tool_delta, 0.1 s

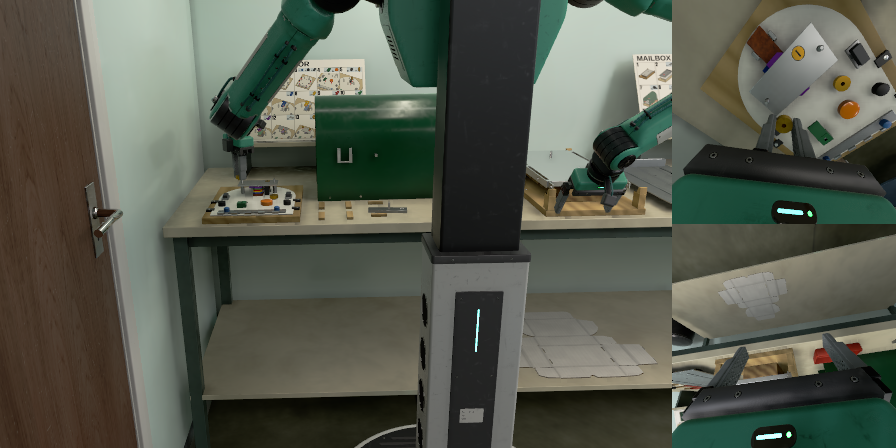R 589 438 1389, -1 81 59, -100 0 -2, 110. L -296 442 1774, -1 100 0, 59 0 -81, 23. Base. Camera 532, 0 32 95, 100 1 0

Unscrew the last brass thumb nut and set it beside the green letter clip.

R500500500 L485519526499500513491 B500500500
